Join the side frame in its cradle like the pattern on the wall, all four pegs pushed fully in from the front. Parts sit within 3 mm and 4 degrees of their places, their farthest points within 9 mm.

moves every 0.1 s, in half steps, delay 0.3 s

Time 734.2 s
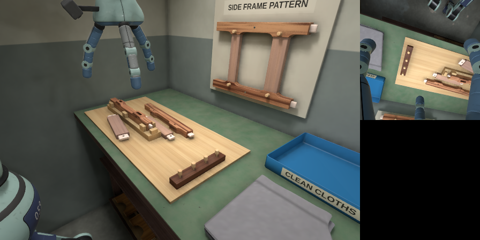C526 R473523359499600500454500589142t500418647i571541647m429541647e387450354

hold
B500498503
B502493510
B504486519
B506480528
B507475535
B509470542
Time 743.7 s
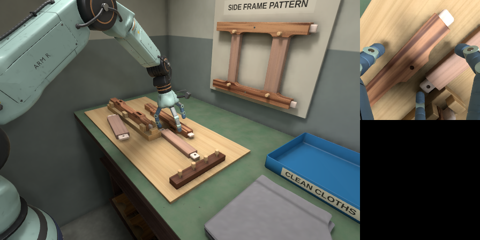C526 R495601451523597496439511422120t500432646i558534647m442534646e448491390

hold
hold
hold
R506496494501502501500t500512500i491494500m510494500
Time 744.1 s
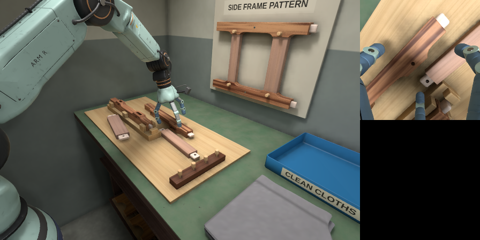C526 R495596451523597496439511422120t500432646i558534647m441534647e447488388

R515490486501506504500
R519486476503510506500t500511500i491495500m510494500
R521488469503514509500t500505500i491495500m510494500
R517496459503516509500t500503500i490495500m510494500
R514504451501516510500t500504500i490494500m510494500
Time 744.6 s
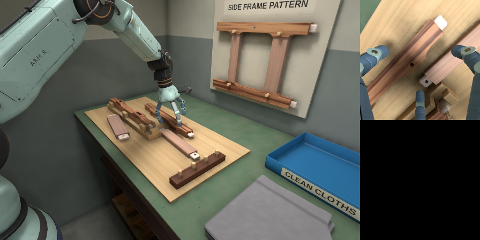C526 R496595450521598496437511423104t500440647i552530647m448530647e448488387

R510508449501516510500t500507500i496498500m504498500
R506506448501516510500t500508500i496497500m504498500
R497502448503512511500t500505500i499500499m501500500
R487502454505510511500t500505499i490494498m510494498
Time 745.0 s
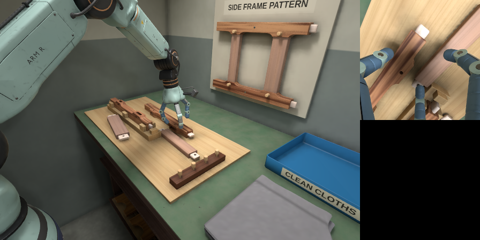C526 R499594441515599496428508431084t500446647i542524647m459524647e451484382

R481510468504506510500t500504500i498499500m501499500
R481520480501504510500t500508499i491494498m509494498
R485522490501502510500t500502501i503501501m497502501
R490518495
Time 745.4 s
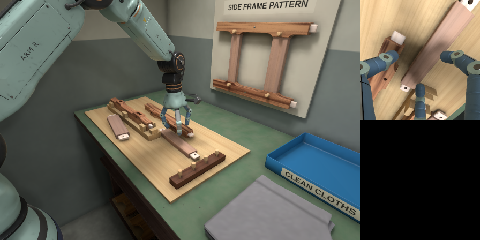C526 R498595430506600498421504438072t500454646i537522646m463521646e452480376

R496510498m495503501
Rt500499500
R500500500
hold
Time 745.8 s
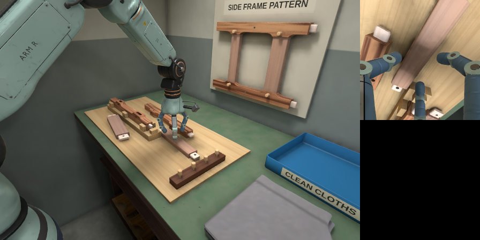C526 R495599427500600499420500440066t500458647i535520646m466520646e453480376

R500502500
R500508500501502501500
R499518499
R499526499500502500500
R499528499
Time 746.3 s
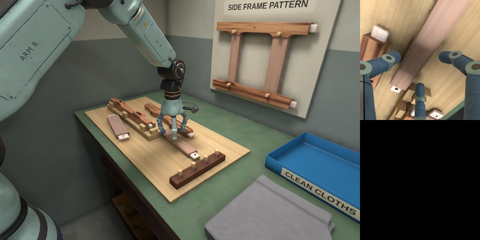C526 R494600427500600499420500440069t500457647i537521647m463521647e453480376

R500524500
R500516500
R500508500
hold
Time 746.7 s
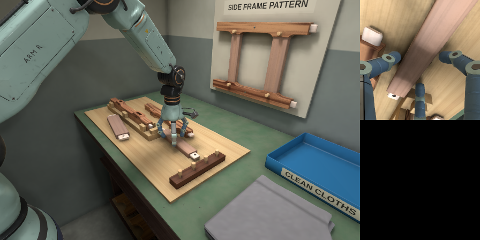C526 R494605427500600499419500441069t500457647i537521647m463521647e455483378

hold
Rt500510500i491495500m509495500
Rt500514500i490495500
Rt500514500i490495500m509495500
Rt500513500i490494499m509494500
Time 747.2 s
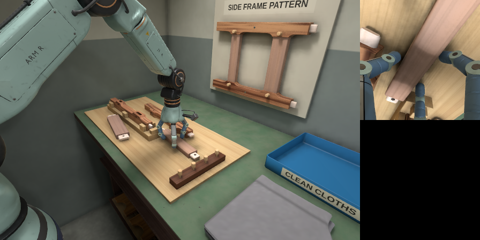C526 R494607427500600499419500441069t500457647i537521647m463521647e455484378

Rt500514499i490492499
Rt500516498m509492499
hold
Ri492492498
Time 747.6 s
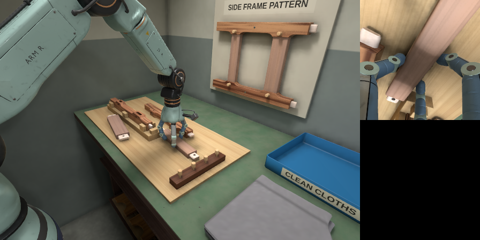C526 R494607427500600500419500441056t500466649i531520648m469519648e455484378

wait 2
R499490499
R500472500
R504448507499494496500
R505432514499486490500
R495418524496476484500
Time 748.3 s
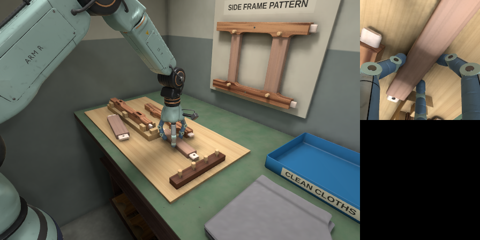C526 R494606427500600500419500441055t500466650i530521649m469519649e455483378

R481408532493468479500
R458410543491462473500
R439418552488458467500
R428436563488456461500
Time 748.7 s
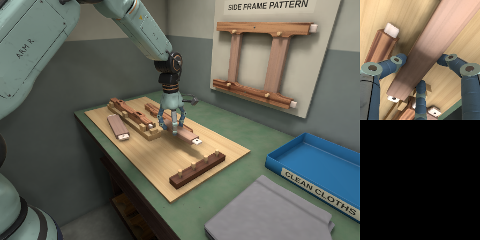C526 R495592430507600499426504433055t500467650i530521649m469520649e449477375

R423454570488458459500
R420464576491460456500
R422470577497462456500
R423476576498464455500
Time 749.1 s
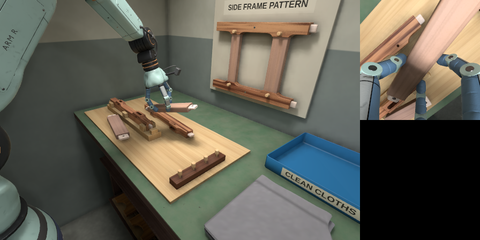C526 R484574441532595497452513413055t500467650i530521649m469520649e436470374

R423478573500464453500
R422480571504464452500
R420482570506464451500
R423484564504466452500
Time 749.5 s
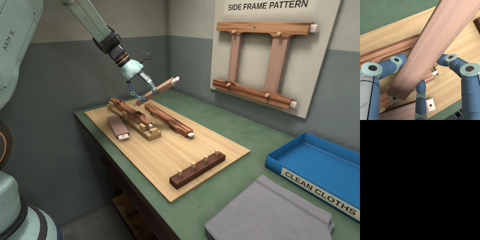C526 R470567457558581504481518403055t500467650i530521649m469520649e424472381

R423486562506464451500
R423488559507464452500
R421490556507464452500
R425492549507466452500
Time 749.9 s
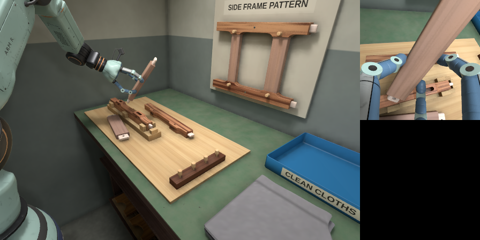C526 R451562475581552527519520404055t500467650i530521649m469520649e412478389

R431496541505468456500
R440502532504474463500
R447508525501478469500
R470518515501486480500
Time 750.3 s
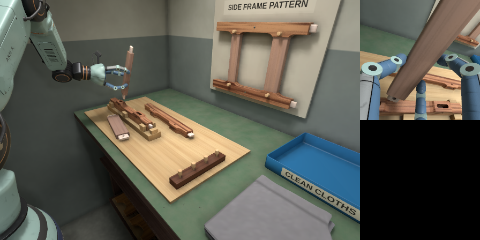C526 R434559488584519551550511414055t500467650i530521649m469520649e402486397

R489528505
R499520501
hold
hold
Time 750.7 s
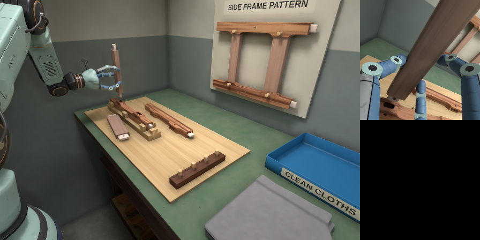C526 R423560495577501564564498423055t500467650i530521649m469520649e397494401

hold
R501506499499500499500
R500512497
R500514497
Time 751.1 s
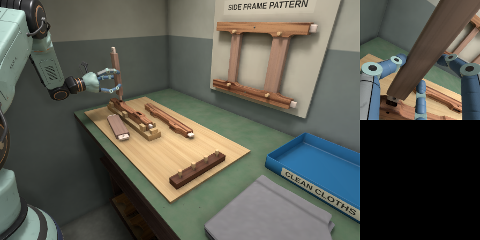C526 R423563495576500565565498424055t500467650i530521649m469520649e397496402

R501514499499500501500
R500514500
R500514500500500500500
R500518500
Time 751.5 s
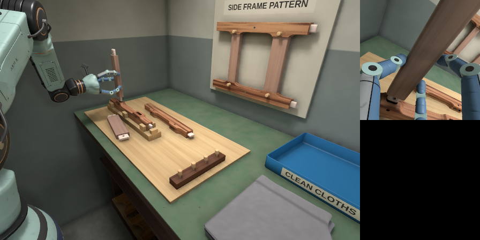C526 R423565494576501565565497424055t500467650i530521649m469520649e397497403

R500526500
R503534500
R503536500
R503538500
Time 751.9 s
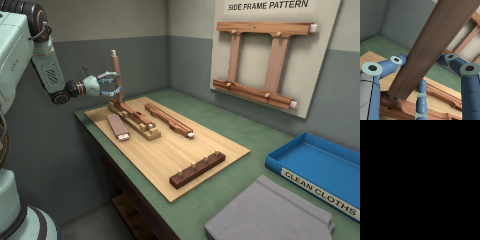C526 R423567494576500565565498424054t500467650i531521649m473520649e396499404

R503538500
R501540501
R501542501
R503542503
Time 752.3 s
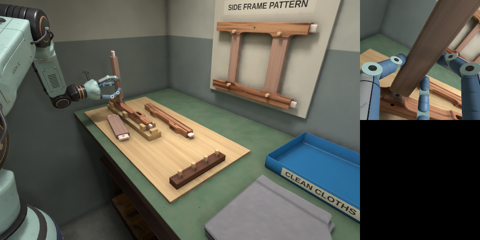C526 R423572494576499565565499424048t500467650i531520649m484520646e396502406

R504540502
hold
R503522500
hold
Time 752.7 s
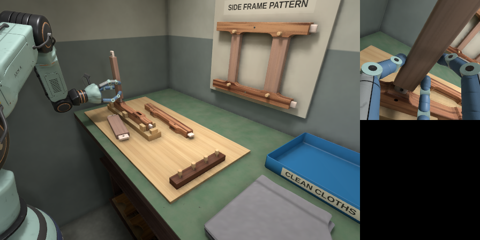C526 R423577495576500565565499424047t500467650i531520649m486520646e395506407

hold
R503510500
R503504500
R501498501497500500500
R501492501
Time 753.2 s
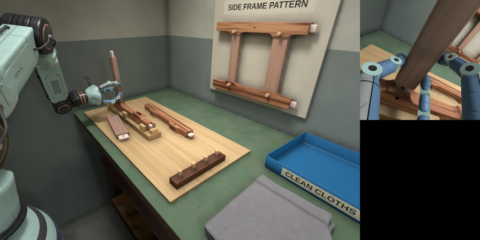C526 R423577495576499565565499424047t500467650i531520649m486520645e395507408

R503486500500500500500
R500480500
R500478500503500500500
R499478501
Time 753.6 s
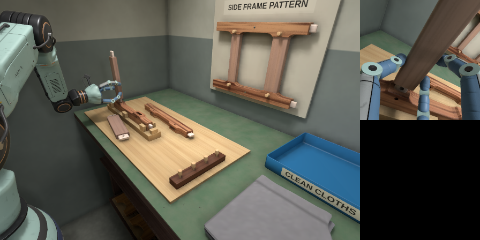C526 R423576495576500565565498424047t500467650i528521649m483520646e395506407

R499484501
R497492500503500500500
hold
R499498501
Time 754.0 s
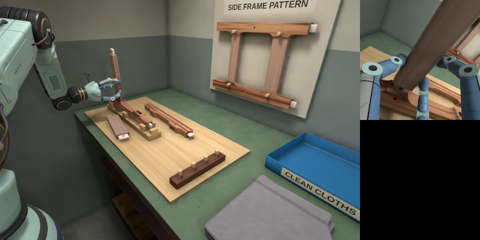C526 R423573494576500565565498424047t500467650i526522648m481520647e396503406

R500494503
R497482511504498502500
R497472520
R500482514500498500500
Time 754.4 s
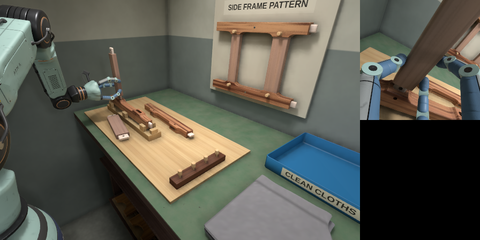C526 R423572494576500565565498424047t500467650i526522648m481520647e396503406

R503496503494498500500
R502510493493500501500
R503520486491502503500
R503516489
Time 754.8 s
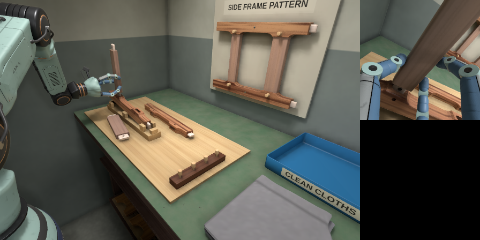C526 R423569497576500565565499424047t500467650i525522648m481519647e396501405

hold
hold
R503508497496500498500
R503508497490502495500
